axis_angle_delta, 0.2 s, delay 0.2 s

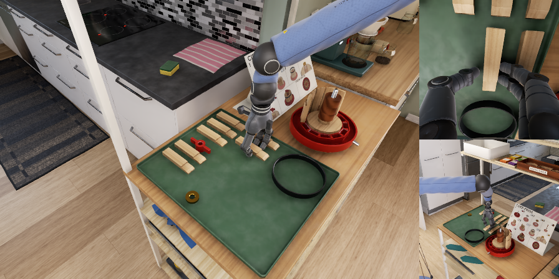R 794 -207 27, 0 0 -100, 25 -97 0, 40, tips 0 -32 176, 15 31 178, -15 31 178. Base. Camera 295 296 736, 61 -38 -69, -53 -85 -1

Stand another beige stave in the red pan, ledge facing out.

position: 0.0 0.1 -0.1; rotation: 0.75 0.58 0.31 0.1; gripper: 3.1; thumb: 0.0 0.4 0.0; index: 0.0 -0.5 0.0; middle: 0.0 -0.5 0.0
base: 0.0 0.0 0.0
